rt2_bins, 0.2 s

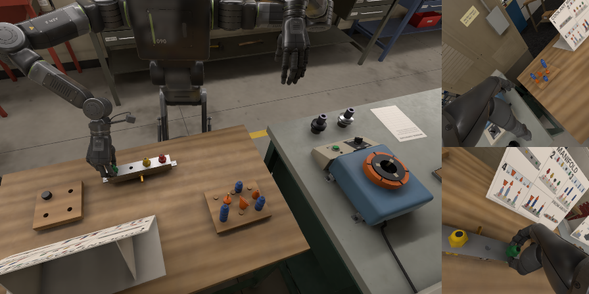R 469 -215 897, 0 0 -100, 100 -5 0, 20, tips 14 29 124, 24 64 125, 7 63 124, -10 40 63, -21 39 57. L 335 350 1223, 0 0 -100, -100 0 0, 96, tips 15 12 123, 21 -106 124, 4 -106 125, -13 -107 122, -28 -104 102. Base. Camera 967 97 1640, -62 9 -78, 7 100 6

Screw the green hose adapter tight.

0 128 129 128 128 128 49 241 128 128 128 127 127 128 128 127 128 128 128 127 128 128 127 128 128 128 128 128 128 0 128 128 128 128 128 128 128 128 128 128 128 128 128 128 128 128 128 128
